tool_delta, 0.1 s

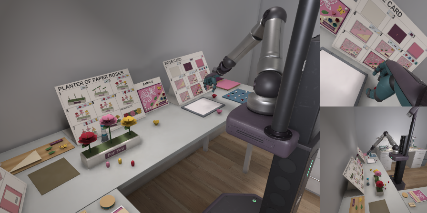R 316 563 1400, -2 100 0, -65 -1 76, 27, tips 15 18 125, 15 76 125, 6 44 75, -10 40 66, -21 39 60. Base. Camera 645, -1 44 90, 100 2 0

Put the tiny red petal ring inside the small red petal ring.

R445504514500499510499t500500500m500500500r500500500l500500500 B500500500
